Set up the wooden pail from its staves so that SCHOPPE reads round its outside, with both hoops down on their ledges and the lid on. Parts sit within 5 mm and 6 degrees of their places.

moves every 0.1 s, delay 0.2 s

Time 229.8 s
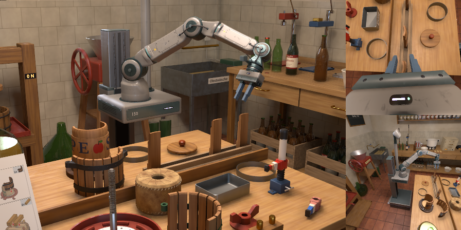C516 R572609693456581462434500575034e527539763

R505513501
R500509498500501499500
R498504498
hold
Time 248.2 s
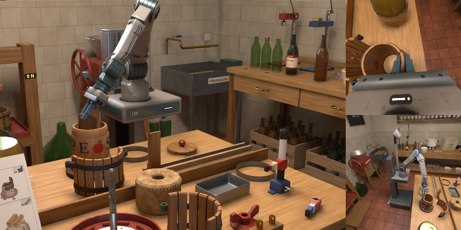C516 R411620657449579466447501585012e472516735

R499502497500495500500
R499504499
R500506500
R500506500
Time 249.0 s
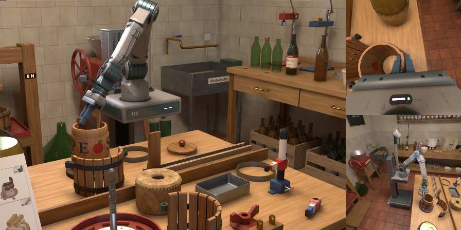C516 R410624655450579466445501583012e471518732

R500506500500499500500
R500506499
R499506499500499500500
R500503500500499500500
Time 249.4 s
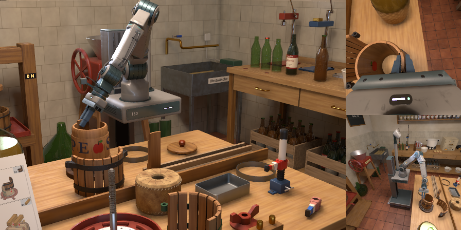C516 R410626655450579465444501583012e471520731

hold
R500500500
hold
hold
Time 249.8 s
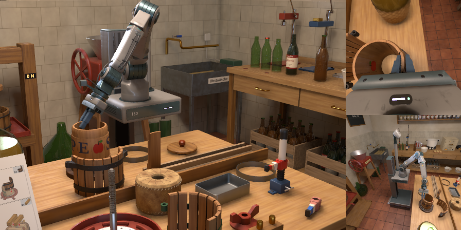C516 R410628655450579465443501582012e472521730

R500501500500500500518
hold
hold
hold
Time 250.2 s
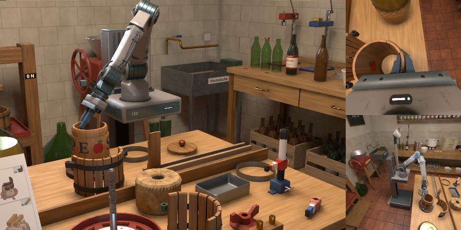C516 R410628655450579465443500582026e472521730

hold
hold
R500495500
R500489500
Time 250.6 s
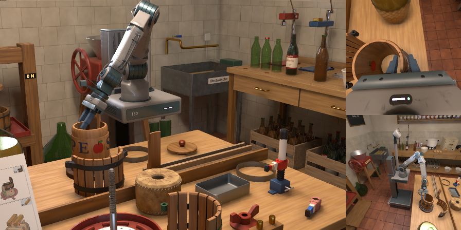C516 R410628655450579465443500582030e472521729

R504481499
R511476497e496487515
R524474494500500501500e502488517
R536476491500499501503
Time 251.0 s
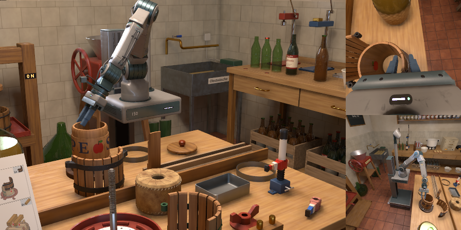C516 R411623654450579465443500582030e471519732

R550483486499499501500
R559489483
R565495482
R567498482
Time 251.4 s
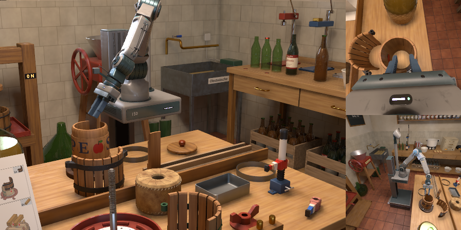C516 R426615650450579464442500582033e474515738

R567500483
R568500482
R567499482500501501500
R566499483
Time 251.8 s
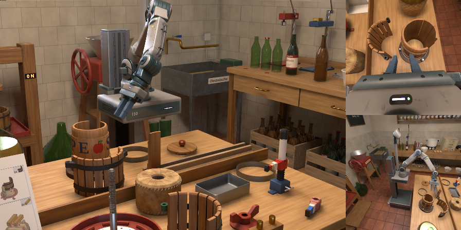C516 R450614644450579464442500582033e485519738

R558502484
R547505485499501500503
R532508486
R519509489
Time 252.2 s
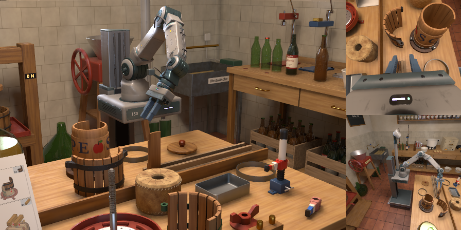C516 R478614637448578465443500582033e495527735

R506509493
R499507496
hold
R499501499
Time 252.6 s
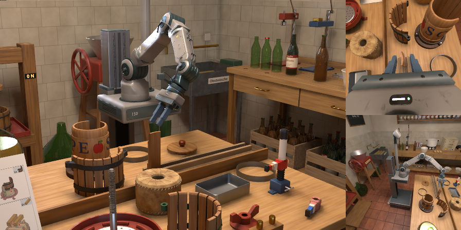C516 R484617633448578465444500583036e500534732

hold
hold
R499503499
R499508497
R498515495501499500500
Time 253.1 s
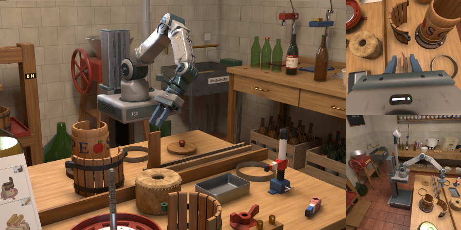C516 R484618632448578465444500583036e500534731

R497520494
R496522495
R496521496
R496517497500500501500
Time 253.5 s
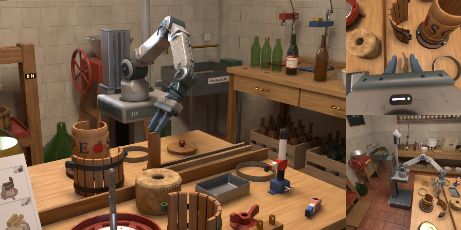C516 R483624631448578465443500582036e500537728

R497511498
R498505499
hold
R500500500
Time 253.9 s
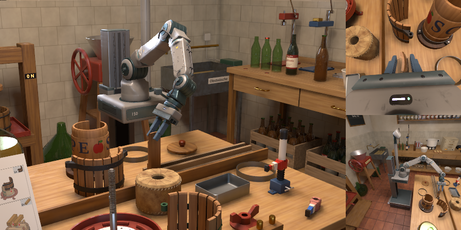C516 R482630629448578465443499582036e501542726

R500500500500500500464
hold
R500500500
hold
